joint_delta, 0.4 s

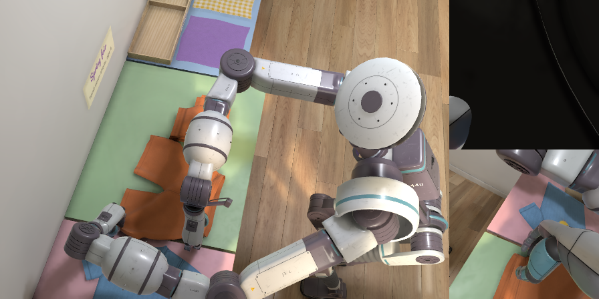R joints 127 5 -96 95 90 -71 8, 594 240 802, -6 -40 -92, 12 91 -40, 41, tips 21 27 154, 30 89 155, 6 88 155. L joints 98 35 -40 59 97 -97 -78, 864 280 791, -2 -12 -99, 11 99 -13, 0, tips 18 -52 151, 26 -69 154, 6 -68 153. Torso joints 284. Base. Camera 481 874 2389, 5 -52 -85, -98 -19 6

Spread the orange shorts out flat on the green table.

R495500497500494504500500t500500500i500499500m500500500 Lt506477491i503521491m501507497 B500500500
